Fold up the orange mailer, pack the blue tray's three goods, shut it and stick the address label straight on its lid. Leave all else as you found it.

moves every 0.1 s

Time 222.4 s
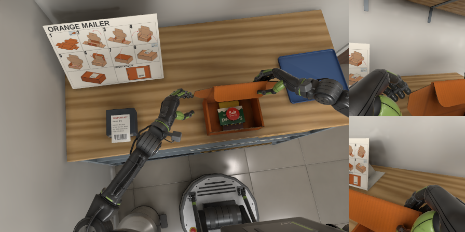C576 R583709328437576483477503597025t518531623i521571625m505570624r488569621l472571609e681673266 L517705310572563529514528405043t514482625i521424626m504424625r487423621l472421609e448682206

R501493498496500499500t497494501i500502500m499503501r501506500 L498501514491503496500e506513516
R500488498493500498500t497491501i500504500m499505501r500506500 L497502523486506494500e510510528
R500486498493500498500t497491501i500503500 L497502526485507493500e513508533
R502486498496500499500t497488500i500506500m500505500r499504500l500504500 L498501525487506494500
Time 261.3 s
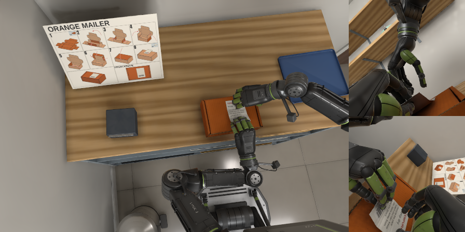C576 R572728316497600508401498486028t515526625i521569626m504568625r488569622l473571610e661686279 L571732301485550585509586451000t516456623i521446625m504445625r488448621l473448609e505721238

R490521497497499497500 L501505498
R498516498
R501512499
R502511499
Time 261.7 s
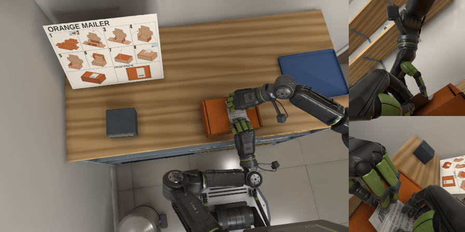C576 R570736315499600505401500486028t516526625i521568626m504568625r488569622l473571610e656688279 L571734300485550585509586450000t516457623i521446625m504445625r488447621l473448609e505721237

R501507499 L501499499
Rt499500500
hold
hold
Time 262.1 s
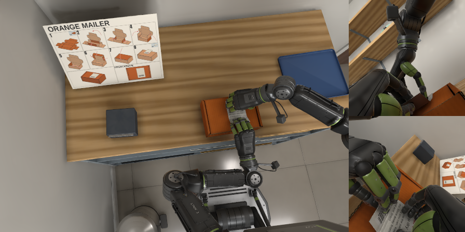C576 R570736315499600505401500486028t515525625i521568625m504568625r488569622l473571610e656689279 L571734300485550585509586450000t516457623i521447624m504446625r488447621l472448609e505721237

L500496500500501500500t500494498i500504498m500502499
L500495501t501500500i500500501m500500501r500501500
L500494501501501500500t500502500i500498500m500498500r500498500l500498500
L500493501t500500499i500499500m500499500r500499500l500499500e498494504
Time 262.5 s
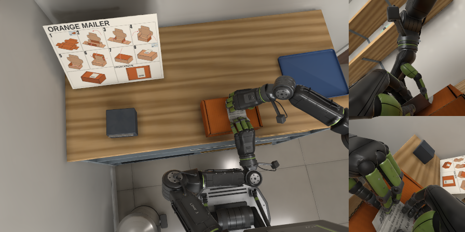C576 R570736315499600505401500486028t515525625i521568626m504568625r488569622l473571610e656689279 L571733301486550585508587451000t516460624i521446625m504445626r487447621l472448609e505721238

Rt499500499 L500493501499500500500t500500499i500497499m500497499r500497500l500497500
L500493501498500500500t500496499i500499500m500499500r500499500l500499500
L500494501498500499500t500509499i500488500m500488500r500488500l499484500
Rt499501500i500501500 L500495500498500499500t500506499i500493501m500493500r500492500l500488500
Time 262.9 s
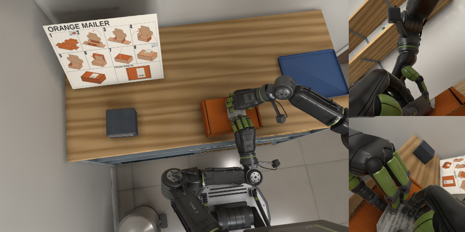C576 R569736315499600505401500485028t515525624i521567625m504568625r488569622l473571610e656689279 L571731302486552584509585449010t515466625i521442624m504440625r487442621l472442610e504719239

Rt499500500 L500496499497500500500t500513499i500489501m500489500r500487500l500485499
Rt500504500i500498500m500499500 L500496498496500500500i500495500m500495500r500494500l501493499
Rt501509499i500495499m500498499 L501497495495500499500t500510499i500493500m500493500r500493500l500493500
Rt501512498i500493499m500497499 L501497492495500499500t499507499i500494500m500495500r500495500l500495500e500505496
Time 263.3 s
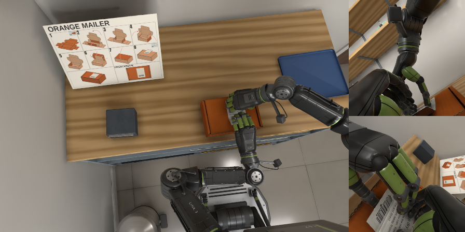C576 R570736315499600505401500486025t515527624i521567625m504567625r488569622l473571610e656689279 L571730302487557581509582444036t515482624i521431625m504430625r487430621l473428609e504718239

Rt501509498i500495499 L502496488495500499500t499505499i500495500m500496500r500495500l500496500e500508493
Rt499503500i499500500m499500500 L502496485494500500500t500502499i500497500e501508493
Rt499497501i499501501m500499501r500492500l499491500 L503497481493500499500t500499500e503511491
Rt499495502i500505502m500502501r500497500l499496500 L504497480493500499500t500498500l500499500e504515489
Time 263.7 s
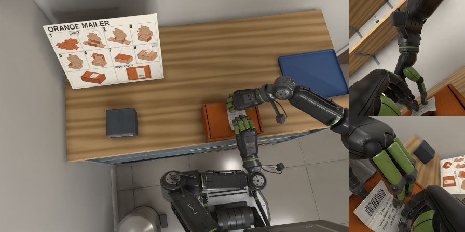C576 R569736315499600505401500485012t517536622i521561624m504565624r488567622l472569610e656689278 L572729296487564576511577437045t515486623i521426625m504426625r487425621l473424609e504722236

Rt498494501i500505501r500502500l500502499 L503498485t500497500
Rt498494501i500506501 L502498492498500500500t500497500
Rt498494501m500502500 Lt500497500
Lt500497500
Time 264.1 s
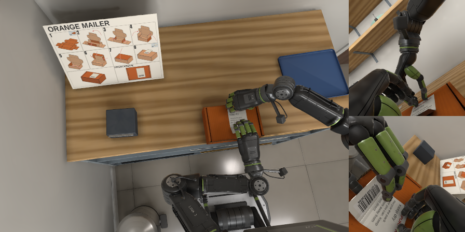C576 R570736315499600505401500485017t517533622i521563624m504566625r488569622l473571609e656689278 L572729293488567574511575434042t515483624i521426625m504426625r487425621l473423609e505724234

Rt498494502
hold
Ri500504501 L500501501
hold
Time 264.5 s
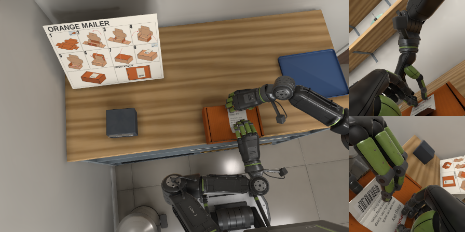C576 R569736315499600505401500486019t517533623i521565625m504568625r488569622l472571609e656689278 L572729293488567573511574434040t515481624i521426625m504426625r487425621l473423609e505724234

Rt498494501
hold
hold
L501501497498502499500e497502496
L501502494496504499500e495504492
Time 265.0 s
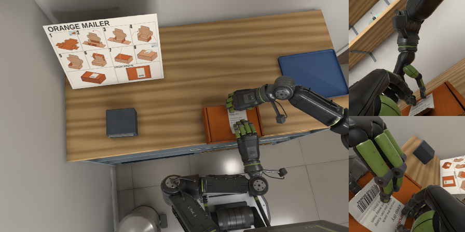C576 R569736315499600505401500486019t517532623i521565625m504568625r488569622l472571609e656689278 L573730292490569572510573432040t515481624i521426625m504426625r487425621l473423609e505725233

L501501491496503500500e498506491
L501499490496501500500e502507493
L501499493
hold
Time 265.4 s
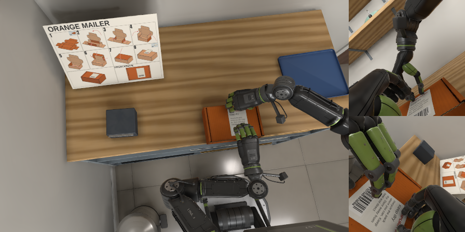C576 R569736315499600505401500486019t517532623i521565625m504568625r488569622l472571609e656689278 L573730289491572569509570429040t515481624i521426625m504426625r487425621l473423609e504727231

hold
hold
R503498500500502500500 L483491498502500500500
R504491499500503500500 L465484496505500500500
R503489492500503500500 L457484496506500501500
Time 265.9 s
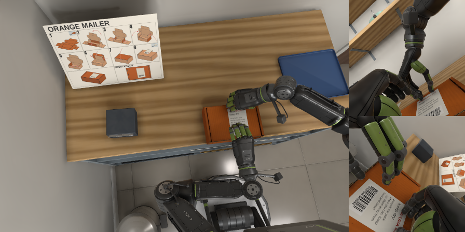C576 R570735315499600505401500488025t515528624i521567625m504568625r488569622l472571609e657688279 L565727288491569571509572431040t515481624i521426625m504426625r487425621l473423609e497724227

R502490481t500498500i500501500 L456487497507500501500
R504495471 L456491499507500500500
R505498463e520499497 L456494501506500501500
R506500459e519497497 L456496502506500501500
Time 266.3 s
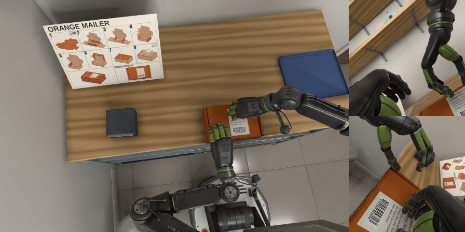C576 R571733304499600505401500489027t515526624i521568625m504568625r488569622l472571609e665688278 L545723288490562578508578438040t515481624i521426625m504426625r487425621l473423609e479712212

R506500461 L456496503506500501500
R504504473 L455496503506500501500
R503507485 L455497503506499501500
R502508494 L455496503506499500500
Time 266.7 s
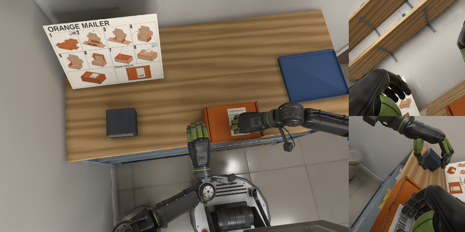C576 R573735292499600505401500489027t515526624i521568625m504568625r488569622l473571609e670688277 L525721289489555583507584446040t515481624i521426625m504426625r487425621l473423609e468697197

R501509499 L459496502506500500500
L475497500
R501501501
R501501509 L501499500
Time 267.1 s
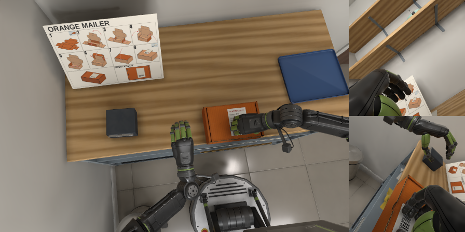C576 R573737292499600505401500489028t516525624i521568625m504568625r488569622l473571609e670689276 L513720290489550586507586450040t515481624i521426625m504426625r487425621l473423609e466689190

R499501517t499500501
R498501520
R499502521t497499501
R499502522
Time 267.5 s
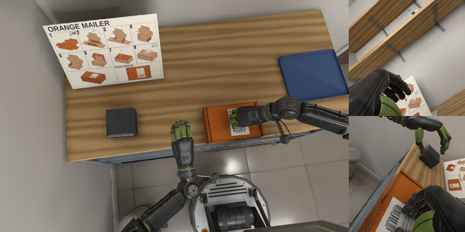C576 R572736300499600505401500489026t518527624i521568625m504568625r488569622l473571609e666689277 L513720290489550586507586450040t515481624i521426625m504426625r487425621l473423609e466690190

R499503521t495498500
R500503521
R500503521t494497500
R499503522
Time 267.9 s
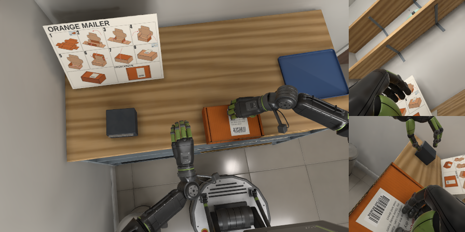C576 R571736308500600505401500489026t517527624i521568625m504568625r488569622l473571609e661690278 L513720290489550586507586450040t515481624i521426625m504426625r487425621l473423609e466690191

R499502521t494496500
R501498513e493495502
R502491505t494491500i500506500m500507500r500506500l500506500
R504475500t497491500
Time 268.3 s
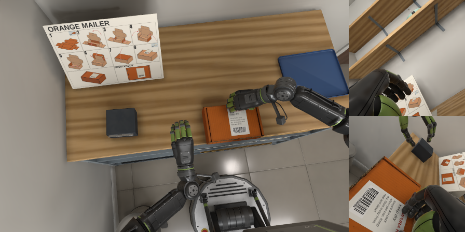C576 R570735315500600505401500489032t512522624i521569625m504569625r488570622l473573609e658688279 L513721290489551586507586450040t515481624i521426625m504426625r487425621l473423609e466690191

R508463498t502496500i500505500
R520468497502505502500t504500500
R533478497503510503500t504502500
R541487498503514504500
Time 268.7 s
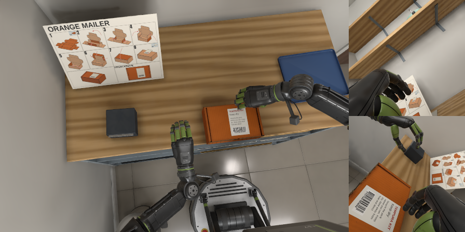C576 R578722314498600508400498497041t514518624i521574625m504575625r488575622l473577609e669683278 L513720290489550586507586450040t515481624i521426625m504426625r487425621l473423609e466690190

R543492498503515504500e548497485
R542494497503515504500e546496482
R541493497503515505500e544497479
R541494497503516505500
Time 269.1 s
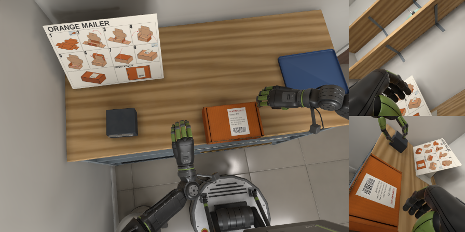C576 R596719314493599514403490520040t515519624i521574625m504575625r488575622l473577609e690681270 L513720290489551586507586450040t515481624i521426625m504426625r487425621l473423609e466690190

R542494497503516504500
R542493498503515504500
R539495498502514504500
R524497498501509503500
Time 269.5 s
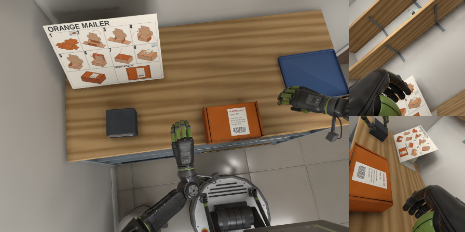C576 R614717314490597520411482542040t515519624i521574625m504575625r488575622l473577609e706681258 L513720290489551586507586450040t515481624i521426625m504426625r487425621l473423609e466690190

hold
R500499500
hold
hold
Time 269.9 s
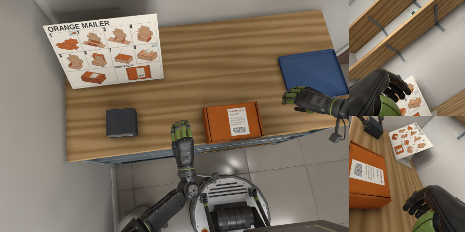C576 R616717314490597521412481544040t515519624i521574625m504575625r488575622l473577609e708681257 L513720290489551586507586450040t515481624i521426625m504426625r487425621l473423609e466690190

hold
L501498498
L501497498
L501498498
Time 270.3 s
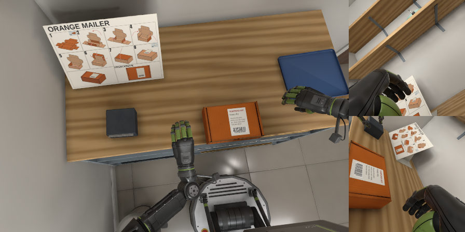C576 R616717314490597521412481544040t515519624i521574625m504575625r488575622l473577609e708681257 L513720290489551586507586450040t515481624i521426625m504426625r487425621l473423609e466690190

hold
hold
hold
hold
